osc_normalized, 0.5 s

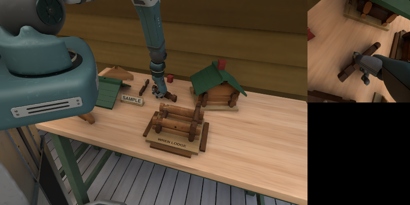R 444 375 829, -35 49 -80, 45 -66 -60, 0, tips 62 83 78, 22 52 78, 6 33 82. Base. Camera 132 -428 1375, 30 76 -57, 93 -35 2

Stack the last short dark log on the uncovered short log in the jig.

[-0.003, -0.010, 0.029, 0.000, 0.001, -0.014, 1.00, -0.028, 0.033, -0.017, 0.000, 0.000, 0.000, 0.000, 0.000, 0.000, 0.000, 0.000, 0.000]
